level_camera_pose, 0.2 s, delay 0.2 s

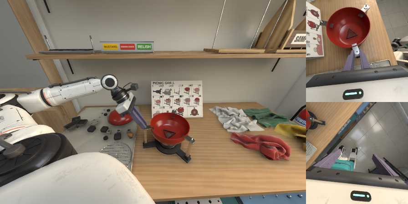R 308 123 -43, 0 100 0, 64 0 -77, 128. L -48 361 397, 50 87 -2, -3 0 -100, 20. Base. Head 50 30. Camera 1381, 0 50 87, 100 0 0
R577531239500600500564500423128 L488590349550587498497500400020 B500500500 E500500

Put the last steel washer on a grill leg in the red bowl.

L488593349550587498497500400010
